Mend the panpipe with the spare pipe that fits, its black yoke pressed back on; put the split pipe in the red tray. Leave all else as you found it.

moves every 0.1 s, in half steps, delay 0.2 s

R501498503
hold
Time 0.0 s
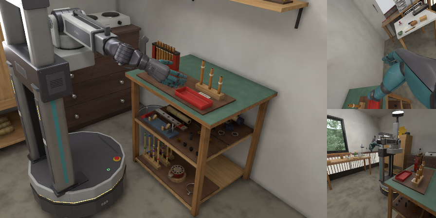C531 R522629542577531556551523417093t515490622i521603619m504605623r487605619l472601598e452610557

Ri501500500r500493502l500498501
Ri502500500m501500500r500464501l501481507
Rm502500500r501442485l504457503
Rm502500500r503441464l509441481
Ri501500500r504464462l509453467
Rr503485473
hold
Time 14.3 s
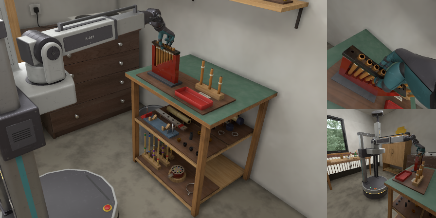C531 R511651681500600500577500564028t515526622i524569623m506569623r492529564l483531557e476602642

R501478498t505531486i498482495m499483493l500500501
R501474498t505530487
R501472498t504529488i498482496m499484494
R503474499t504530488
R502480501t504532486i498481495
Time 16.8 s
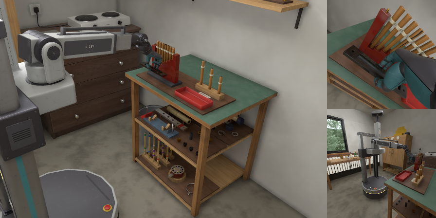C531 R494686667500600499575501566028t516526622i524569623m505568623r492529564l483531557e460631627

R501554498
R501538498
R501522498
hold
R502500501
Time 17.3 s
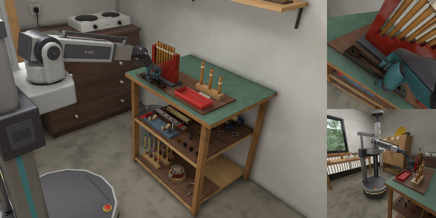C531 R494700667500600499575501566028t516526622i524569623m505568623r492529564l483531557e460643627

hold
hold
Rt501517495i499490498m500492497r500500499
R503498499t500499500i500499500m500499500r500500501l499500500
Ri500501500m500501500r499500500l499500500
Rr500500499l501500500
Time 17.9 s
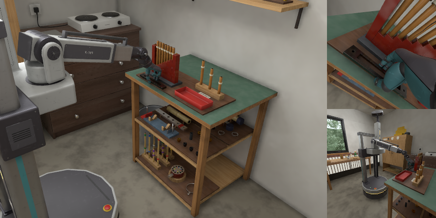C531 R494700667500600499575501566030t515524622i524569623m505569623r492529564l482531557e460643628

Rt500501500i500501500m500501500r500500499l501500500
R500496500t500500499i500501500m500501500
R500478500t500496500i500505500m500505500r500500501l500500501
R501456498502500497500t500494500i500506500m500507500r500501507l500499505
R501428498511500491500t500496500m500505500r500501506l500501509
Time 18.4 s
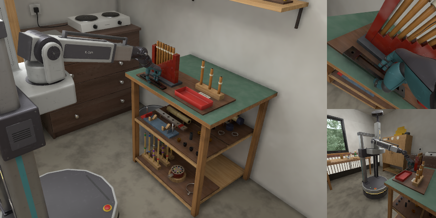C531 R494698667500600499575501566035t515522622i524572623m505572623r492529565l482531556e460641627

R499408497522500485500t500499500i500501500m501501500l500501506
R499400494527502482500r500501503
R499396494530502479500r500501503l501500505
R499394494532500478500
R501394496529500478500r499501503l500500504
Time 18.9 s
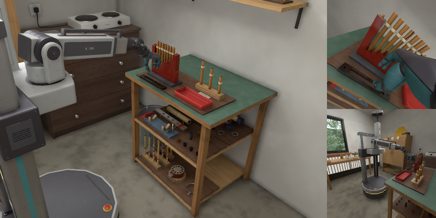C531 R494675667513598517574479564043t515519622i524576623m506576623r492530573l482531565e453627619

R501394498522500488500r499501503
R503396499514500500500l500501502
R509404504501500513500r500500502l500501502
R517416511493498522500
R534438525490496527500l500501502
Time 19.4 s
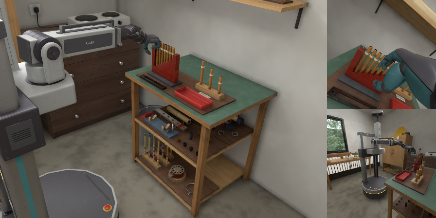C531 R494647667519593531573465559043t515519622i524576623m506576623r491532577l482531569e451610613

R550462538487496530500
R565484550487498530500
R573496553487500530500
R562502544489500524500
R542502530495498516500
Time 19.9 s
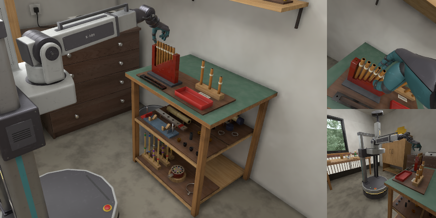C531 R506638677493598520577492563043t515519622i524576623m506576623r491531578l481532571e474595628

R522500514497500508500
hold
hold
hold
R503516499t500502500i500495500m500497500
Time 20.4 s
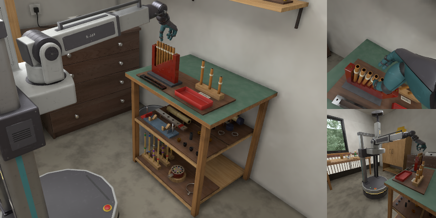C531 R511638681485597517578501563043t515519622i524576623m506576623r491531578l481532571e482593634

R501532498501498498500t500505500m500495500
R501542498
R500542500t500504499i500497499m500497499r500500499l501500500
R502538501t500502500i500500499m500499500
R501530498i500501500
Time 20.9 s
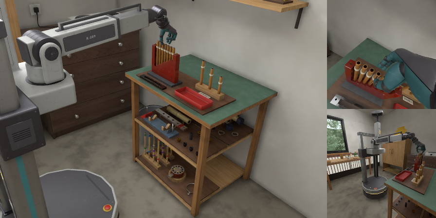C531 R511646681486597518577500564033t515523622i524570623m506571623r491531578l482532571e482600633

R501516498
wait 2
R503500499
Rt500502500i500497500m500497500
Rt500505500i500494500m500494500
Rt500508500i500491500m500494500
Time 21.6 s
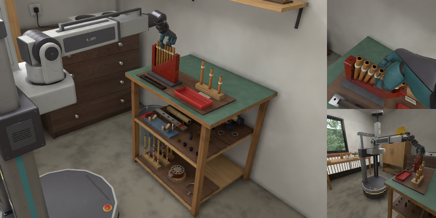C531 R511650681486597518577500564031t515525622i524571623m506570623r491532578l482532570e482603633

Rt499504500m500494500
Rt499504500i500494499m500494500
Rt500504500
Rt500504500
Rt501507498i499498500m500495498
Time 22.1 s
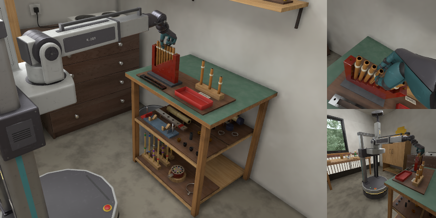C531 R511650681486597517577500564013t515532622i524560622m506560623r491532578l482532570e482603633

Rt502515494i498494499m499491496r500499496l501500497
Rt502521490i498489497m499488494l502499496
Rt502517492i499490497m499491495r500499496
Rt501515494i499492498m500492497r500499496l502499496
Rt500512496i499494499m500495499r500499496l501499496
